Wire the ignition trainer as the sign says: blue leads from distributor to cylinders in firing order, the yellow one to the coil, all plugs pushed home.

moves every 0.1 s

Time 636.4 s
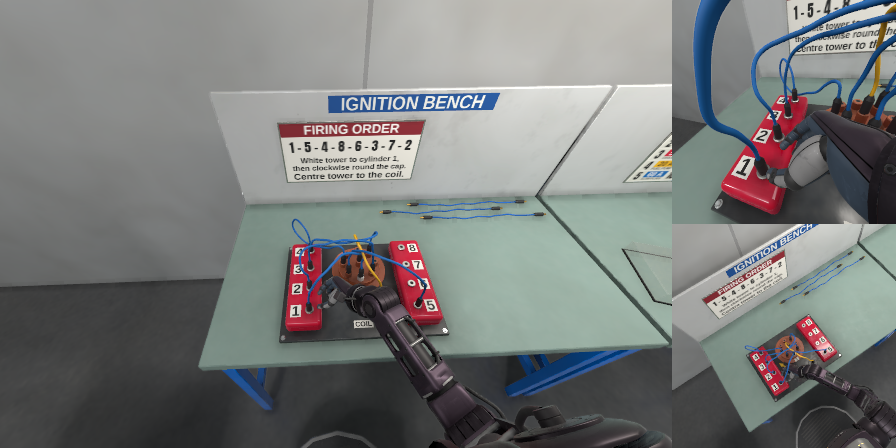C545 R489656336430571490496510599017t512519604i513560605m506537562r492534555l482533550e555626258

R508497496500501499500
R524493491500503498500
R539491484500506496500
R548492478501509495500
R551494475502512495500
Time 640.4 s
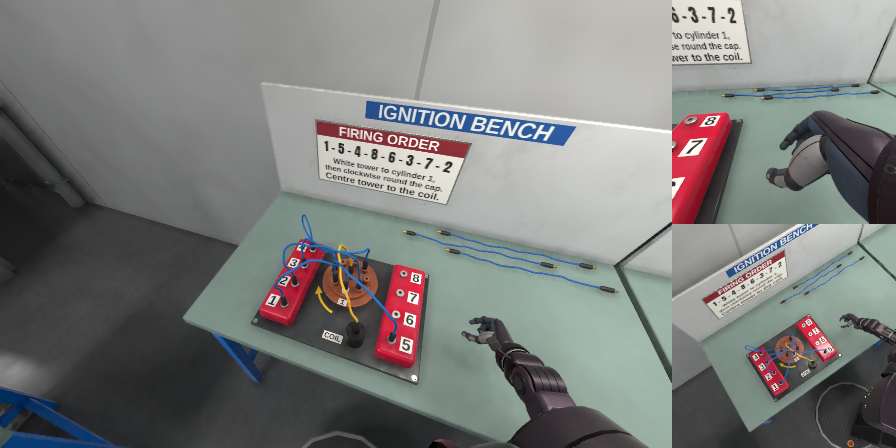C545 R585662319454577545570500571017t512519604i513560605m506537562r492534556l482533550e580610219

B496438554
B496439553
B496441551
B497443549
B497446547
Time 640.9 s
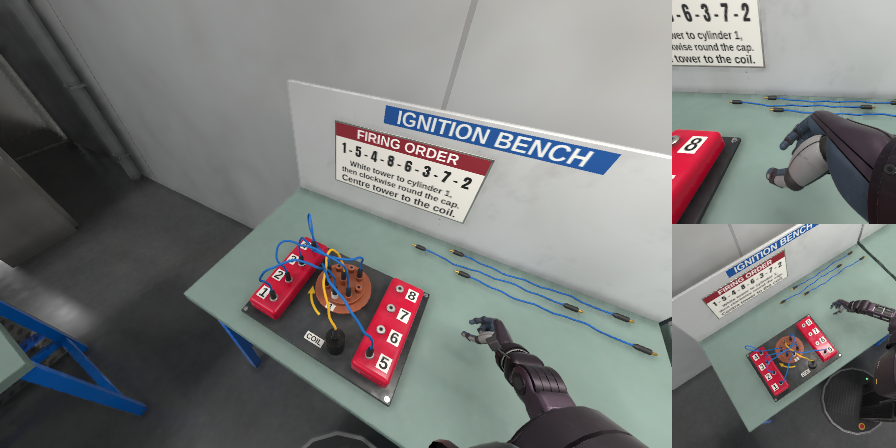C545 R585662319454577545570500571017t512519604i513560605m506537562r492534556l482533550e580611219

B497450543
B497455539
B497459535
B497464531
B497470527
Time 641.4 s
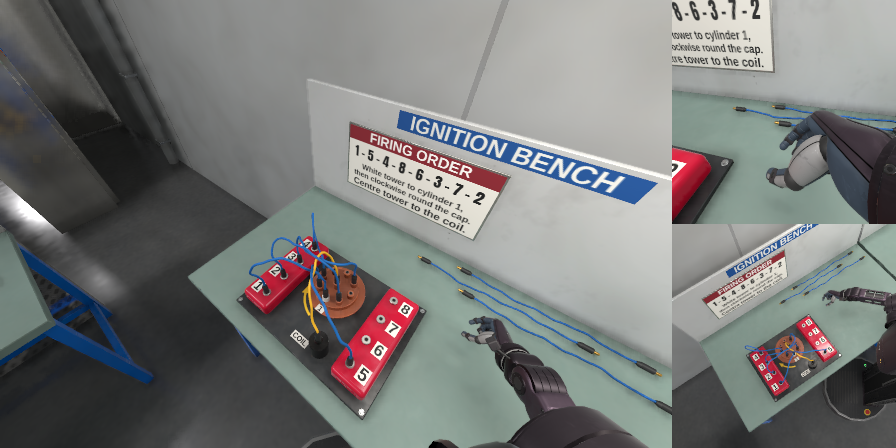C545 R585662319454577545570500571017t512519604i513560605m506537562r492534556l482533550e581611219

B498476521
B498482516
B499488510
hold
hold
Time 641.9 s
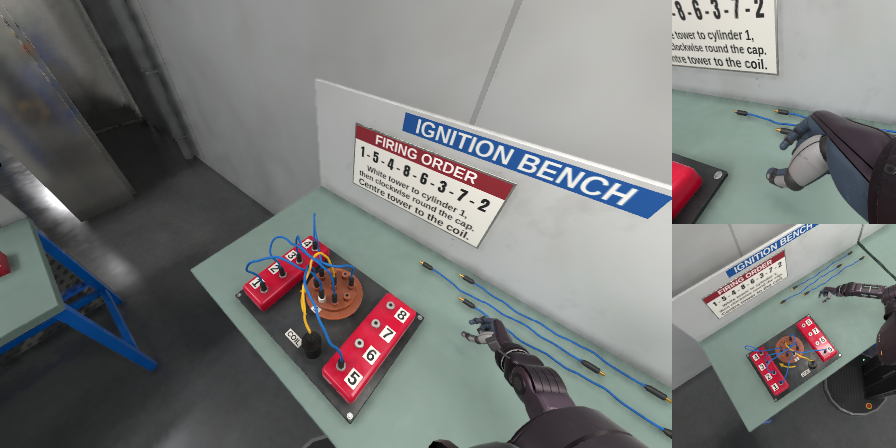C545 R585663319454577545570500571017t512519604i513560605m506537562r492534556l482533550e579611218

hold
hold
hold
R510499509503494500500
R520497517505490501500
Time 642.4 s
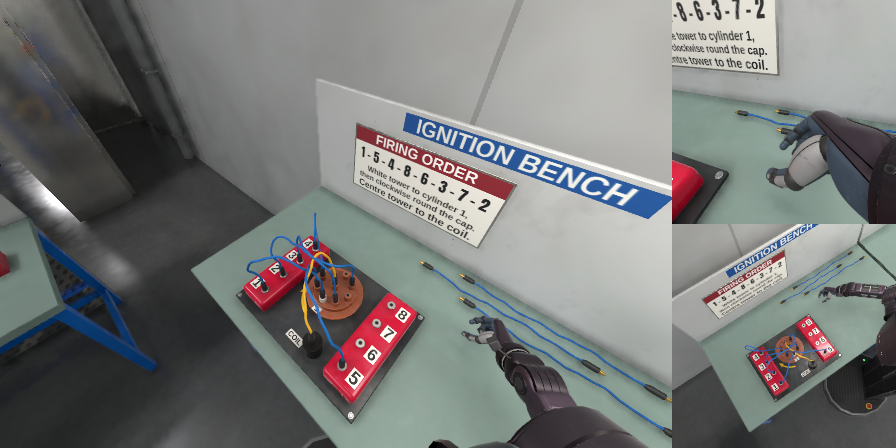C545 R586662320453576545568499573017t512519604i513560605m506537562r492534556l482533550e583609220

R532499524505491502500
R539504526502496503500
R543507526500500502500
R543508526500503500500
R535512525498505499500
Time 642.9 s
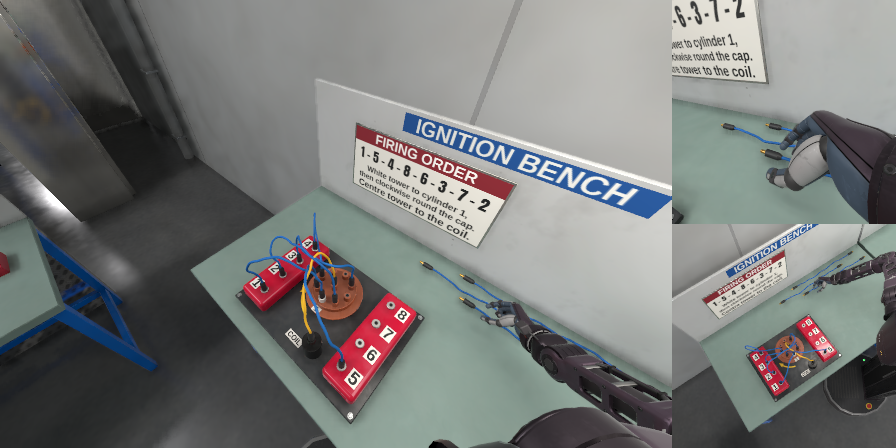C545 R604665332447572545564498577017t512519604i513560605m506537562r492534556l482533550e606586248

R522518522497505499500
R508520517497504499500
R498519511
R495512505
hold
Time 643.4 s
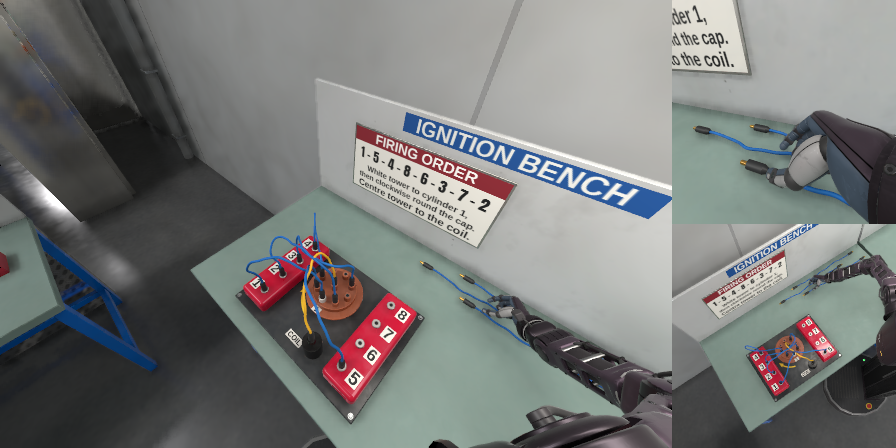C545 R609673339450574546567500574017t512519604i513560605m506537562r492534556l482533550e601592260

hold
hold
hold
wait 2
R497499499
hold
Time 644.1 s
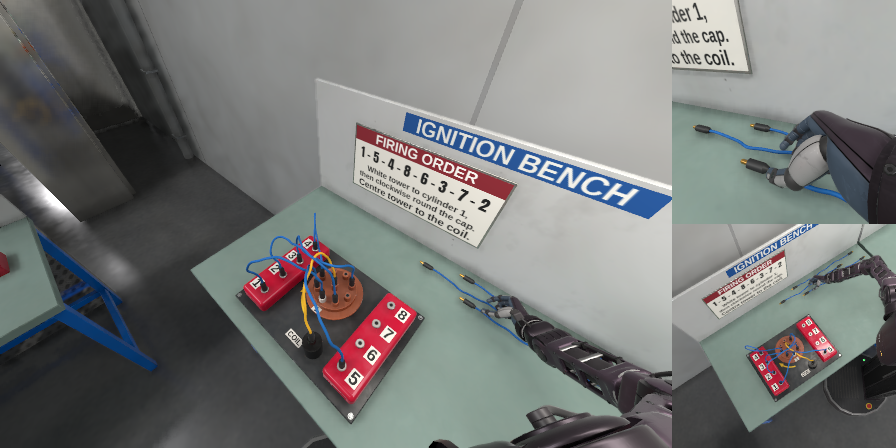C545 R609673339450574545568500574017t512519604i513560605m506537562r492534556l482533550e601592260

hold
R499499500
hold
R495502503t500503499i500496499
R488508509t501511498i501488497m500500498r500500498l500500498
R484514513499501500500t501505499i501495499m499500500r500500499l500500499
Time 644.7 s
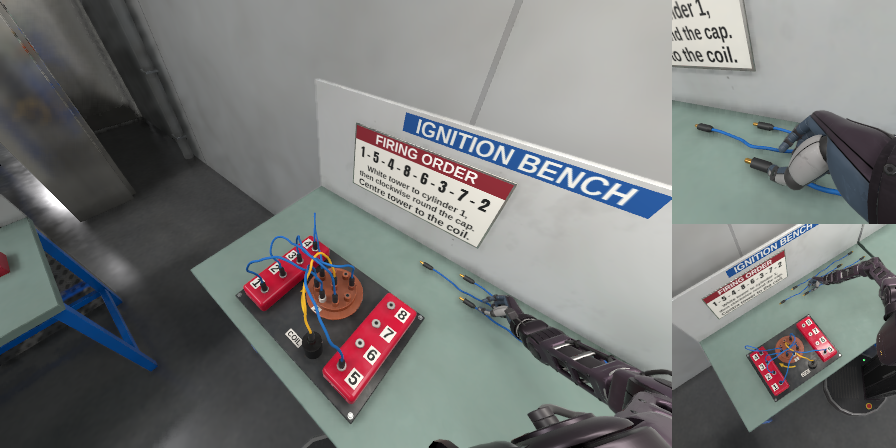C545 R607675342450574545568500574007t513524603i513553604m506536561r492534555l482533549e600594261

R485517512t501512497i502489497m500500498r500500498l500500498
R489517508t499495502i499506502m500500501r500500501l500500501
R493514504
R496509502
Rt500497500m500500501
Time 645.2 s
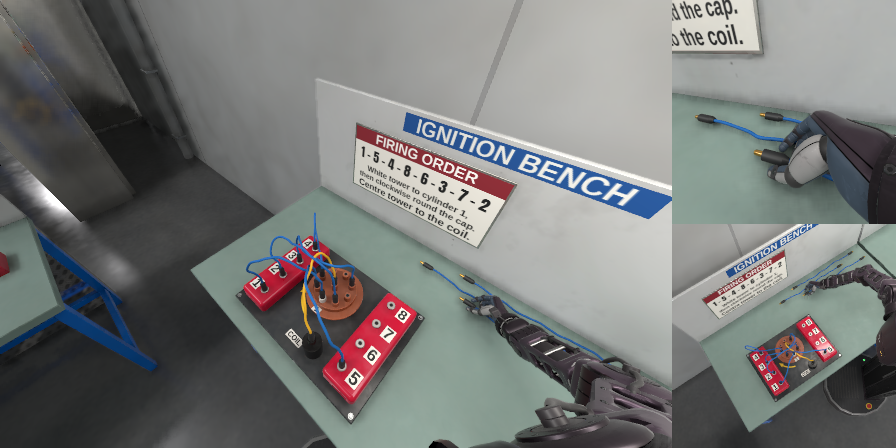C545 R603682345451574545568501573012t513521605i513557605m505536562r492534555l482533550e593600267

hold
Rt500499500
Rt500506500i500494500
Rt500505500
Rt500505500i501494500
Rt500504500i501493500
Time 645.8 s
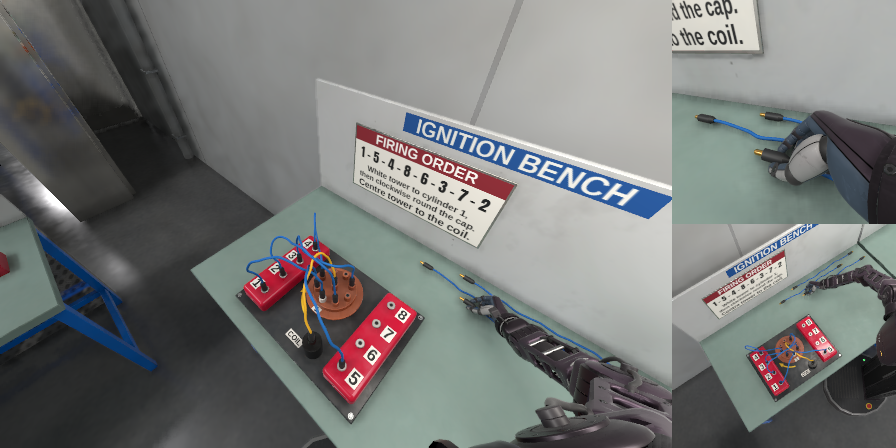C545 R603682345451574545568500573006t513525605i513553606m505536563r492534555l482533550e593600267

Rt500502500i501493500
Rt500505498i501493497
Rt501515494i502485493m500500498r500500498l500500498
Rt502523491i504480490m500500497l501500498
Rt501515495i502488495r500500497
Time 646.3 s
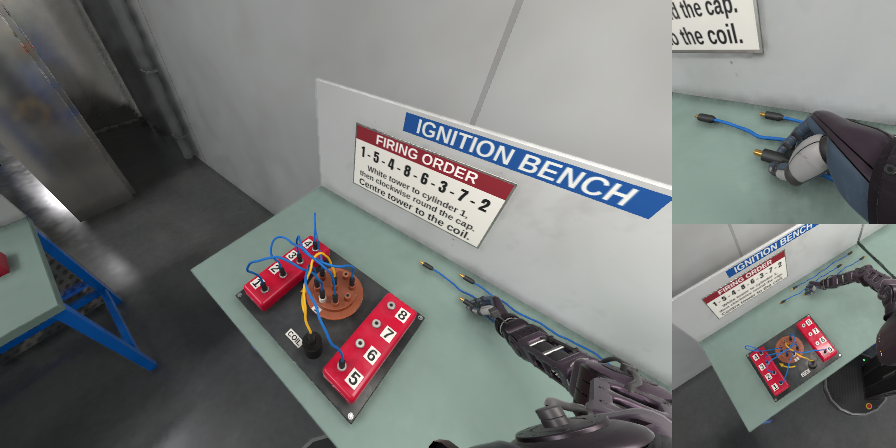C545 R603682345451574545568501573003t513526604i513549605m505537561r492534554l482533549e593600267

Rt500511497i501491497m500500497l501500498
Rr500500498
Ri502490497m500500497r500500498l500500498
Rr500500498l500500498
hold
Rm500500497r500500498l500500498
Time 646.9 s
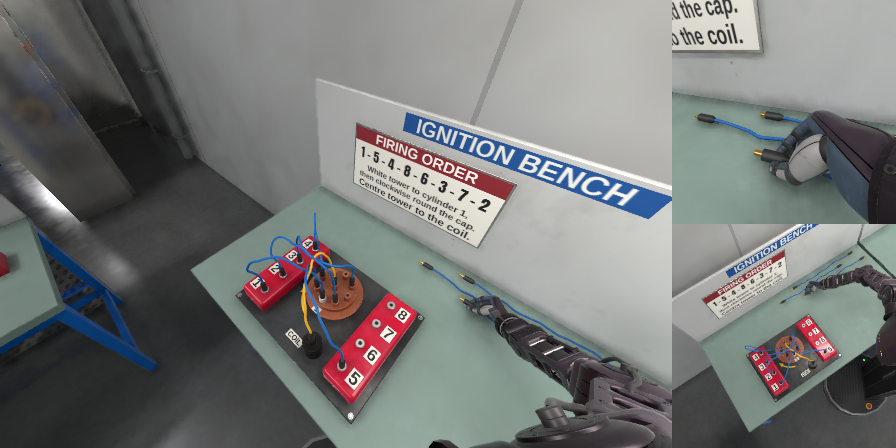C545 R603682345451574545568501573004t513526604i514550605m506537557r492534550l482533545e593600267

hold
hold
R498488499501497498500m500501498r499501499l500501499
R495476499502494497500
R491471499505490494500
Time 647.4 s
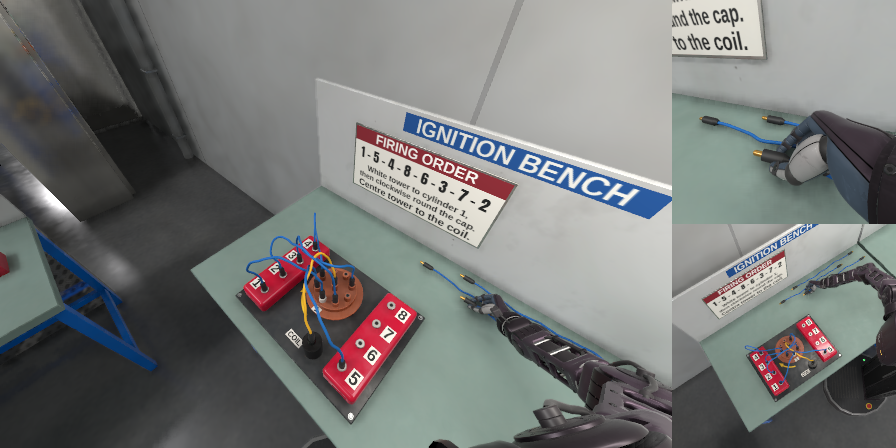C546 R603678344451575544566498576004t512527604i514550605m506538553r492534548l482534544e596598264

R487475498507486492500t502514496i501487495r500501499l500501499
R485482499508484490500t503516495i502485494
R483487501509483490500t502511497i501490497r500501499
R482491503509483491500r500501499
R480492504509483491500i502490496
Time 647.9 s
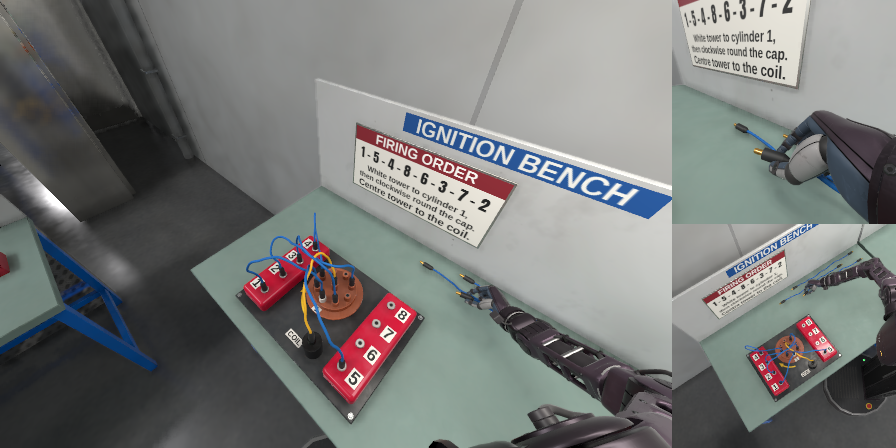C545 R596670345451577542543479588004t513527604i513551606m506538553r492536547l482535543e600594261

R479492505509484491500i502489496
R478493506510484491500
R477494507511484491500
R477495508510484491500
R476494509510484491500
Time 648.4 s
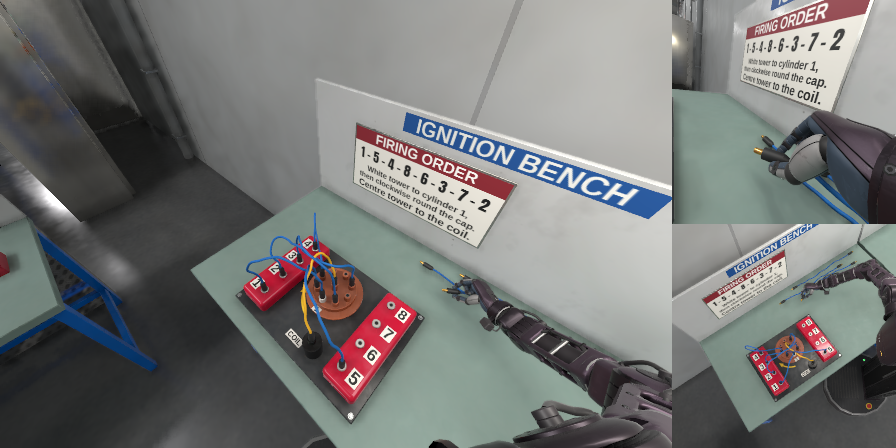C545 R586667348452577542513460590004t513527604i513550605m506538553r492536547l482535543e598596265

R475494510511484491500
R474495511511485491500
R472495512511485491500
R472495513510484491500
R471495513510484491500
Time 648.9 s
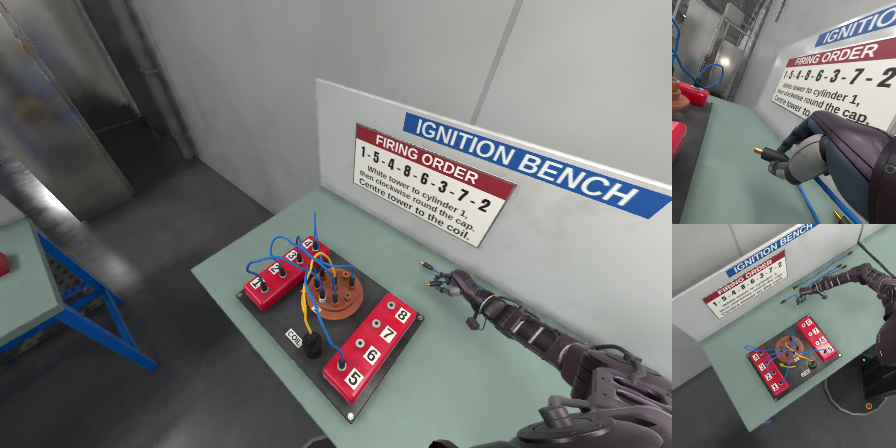C545 R575665353453577543486445582004t514527604i513550605m506538553r492536547l482535543e593598271

R470495514510484491500
R469495515510484491500
R468495516510484491500
R466495517510484491500
R464495518510484491500
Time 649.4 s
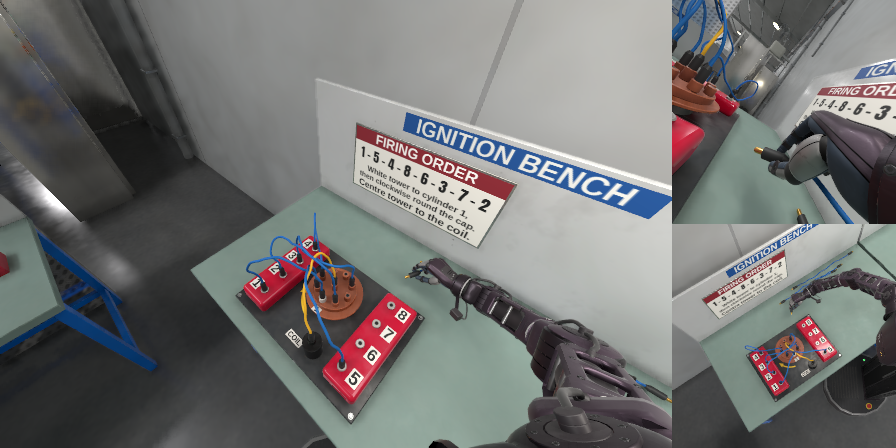C545 R558663361452577543454436562004t514527604i513550605m506538553r492536547l482535543e584600281

R463495519510483491500
R463495518509483491500
R463494517509484490500
R464494515510485490500
R465493512510485490500
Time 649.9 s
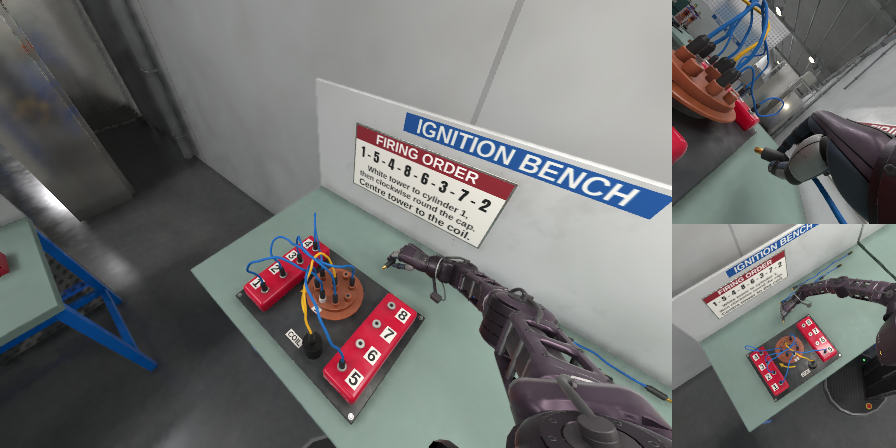C546 R541661370453577543430438535004t514527604i513550605m506538553r492536547l482535543e570600295

R467493508511484490500
R469492504511485490500
R472492501511485490500
R475491498511486490500t499511496
R477491495512486490500
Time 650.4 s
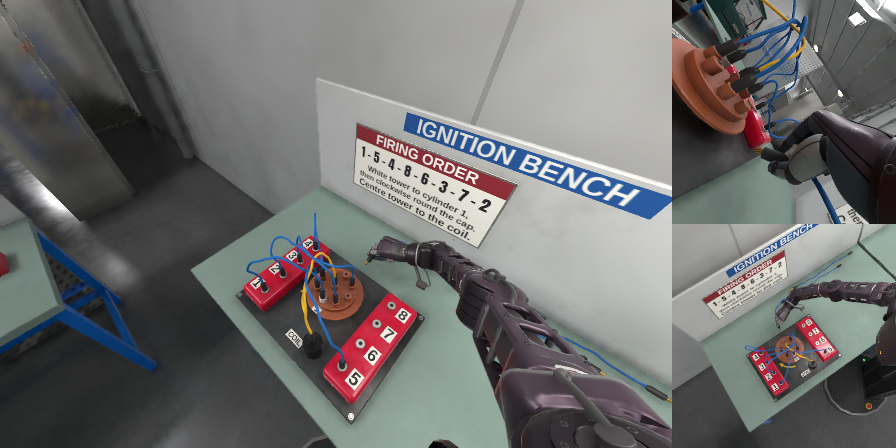C546 R528658373454577545416446507004t514527604i513550605m506538553r492536547l482535543e563597301

R478491492512486490500
R480490490513486491500
R481490489513486491500
R482490487513486491500
R483491486512486490500
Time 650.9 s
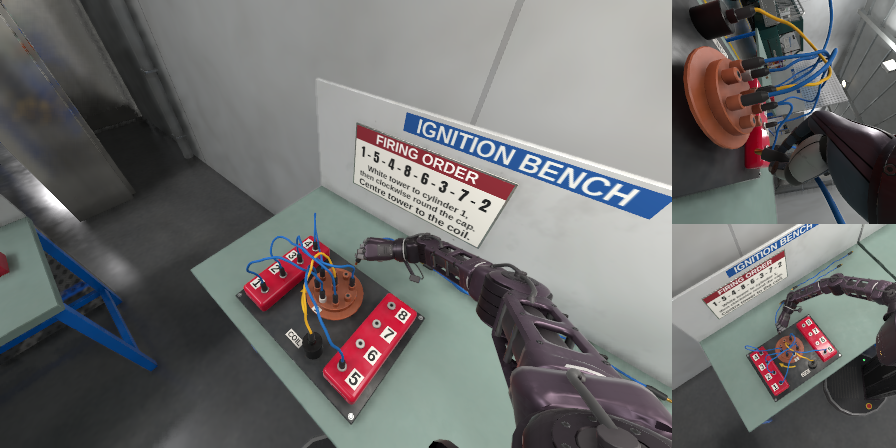C546 R517653369455573551411464473004t514527604i513550605m506538553r492536547l482535543e570593300

R483491485512486490500
R484492485512487491500
R485493484513486491500
R486495484513486491500
R487499484512487491500
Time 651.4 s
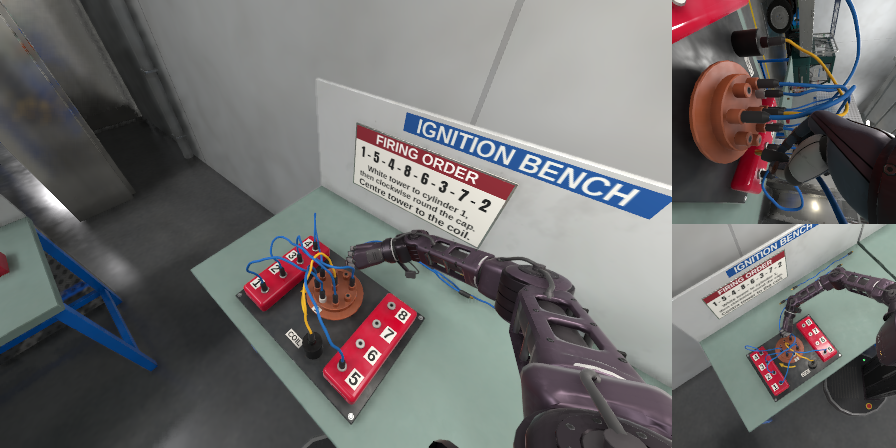C546 R510650362454569556416487448004t514527604i513550605m506538553r492536547l482535543e575589300

R489503486510489493500
R493504490506493495500
hold
hold
hold
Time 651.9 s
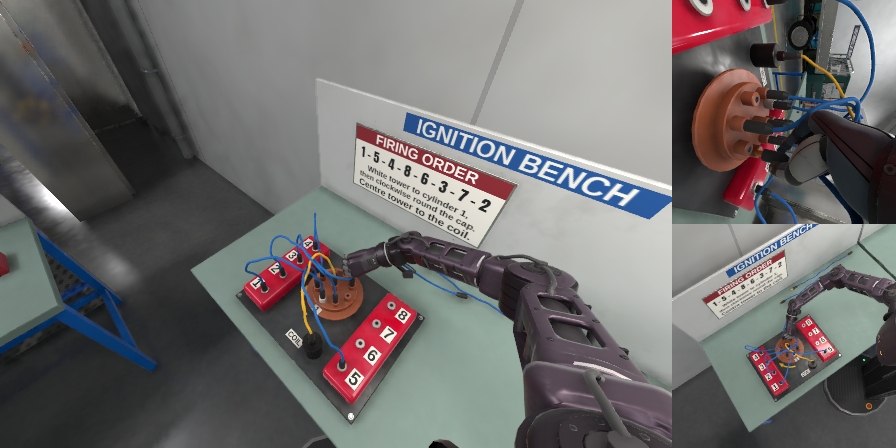C546 R507651358453567557421498438004t513527604i513550605m506538553r492536547l482535543e576588301

hold
hold
hold
hold
hold
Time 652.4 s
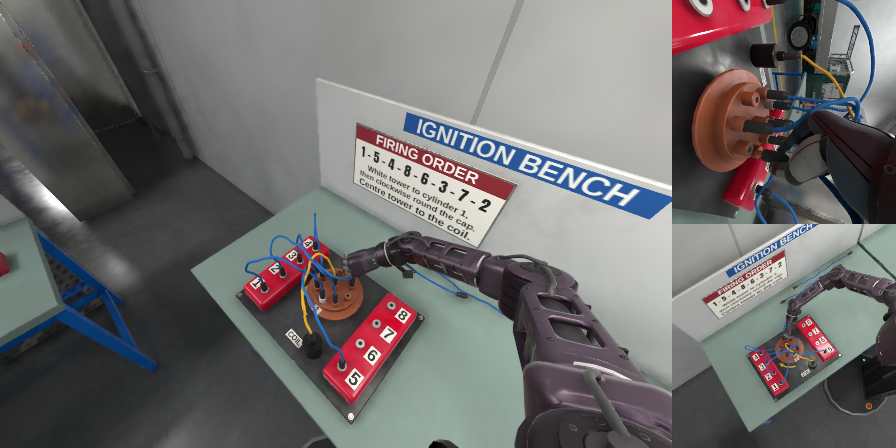C546 R507651358453567557421497438004t513527604i513550605m506538553r492536547l482535543e576588301

R498502498498500494500
R497504498496500489500
R497503499497501491500t500512497i502488496
R498503500499501496500t501515495i503485494
R499503500t501517494i503483493
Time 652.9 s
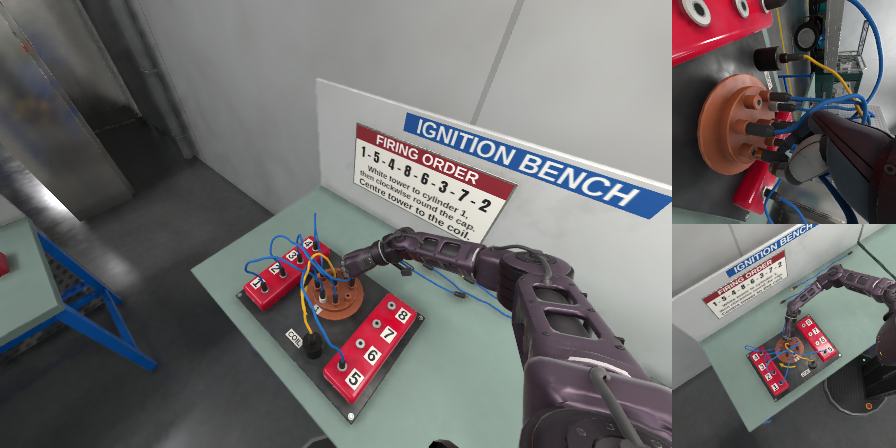C545 R507652358460574554421503439004t513527604i514550605m506538553r492536547l482535543e575585303

R500504499t501520493i503480492
R500504499t502522491i503478490
R500504500t502525490i504476489
hold
hold
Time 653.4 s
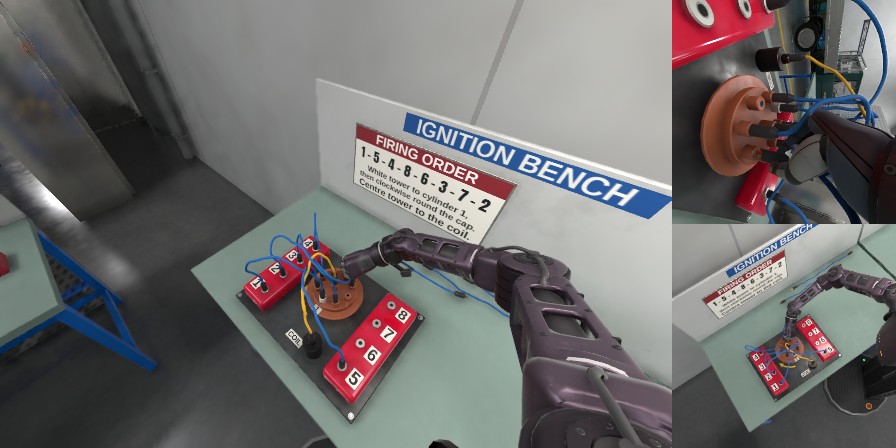C545 R507653358460574554421503439004t513527604i513549605m506538553r492536547l482535543e574585304

Rt503526489i505476488
hold
hold
hold
R499504501
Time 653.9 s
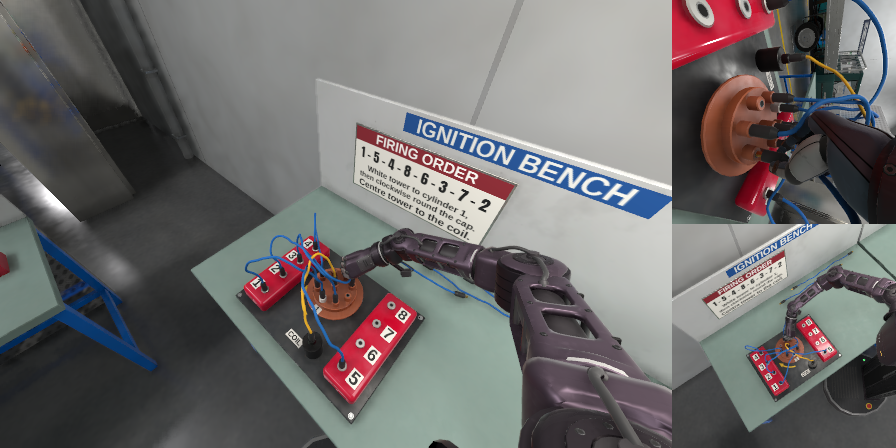C545 R507653358460574554421503439004t513527604i513549605m506538553r492536547l482535543e574585304

R499505501
R500505500
R500504500
hold
hold
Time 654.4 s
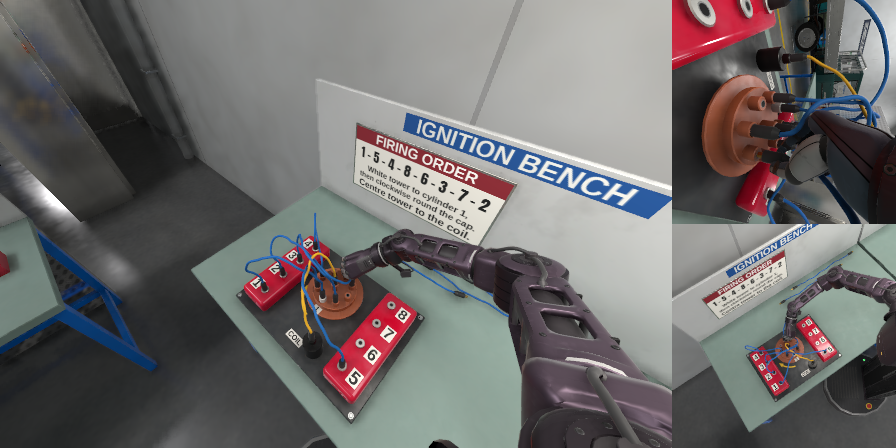C545 R507654358460574554421503439003t512527604i513549605m506538553r492536547l482535543e573586304

hold
R500505501t504531485i506470483
R500506501t505533484i507469482
R501508501
R501510502t505533483
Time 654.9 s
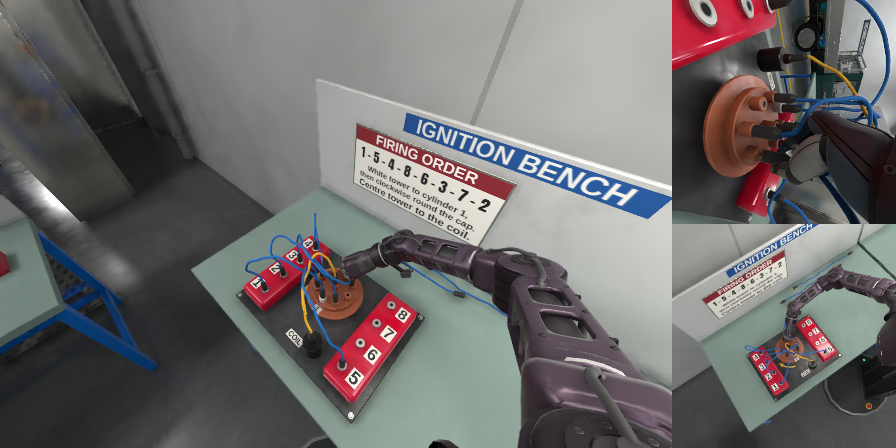C545 R507655358460574554421503439003t511527604i513549605m506538553r492536547l482535543e573586304

R501510502
hold
hold
hold
hold
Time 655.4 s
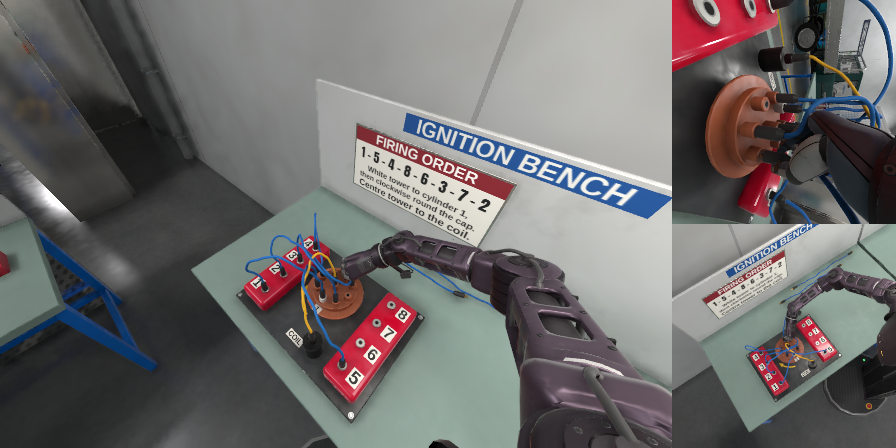C545 R507655358460574554421503439003t511528604i513549605m506538553r492536547l482535543e573587304

R500504500t506532484
R499502499t504522491i504478490m500499502r500499501l500500502
R498501499t503507498i501494498m500499503r500498506l500499503
R499500500t502498500i500504500m500500506r500498505l500499505
R500494500502502503500t501498500i499504500m500500505l500499504
